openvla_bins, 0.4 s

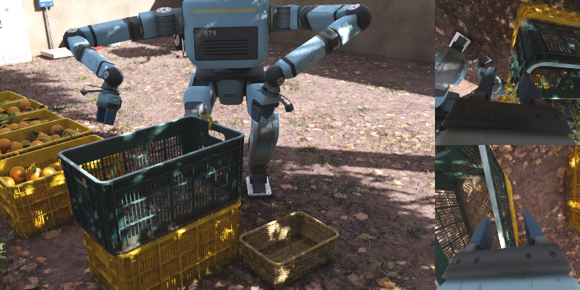R -437 -95 1736, -20 98 5, -64 -17 75, 58. L 168 -110 1727, -24 81 54, -77 18 -61, 46. Camera 1149, -3 -93 -37

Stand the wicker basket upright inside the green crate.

129 96 175 127 128 128 203 203 125 130 121 132 127 134
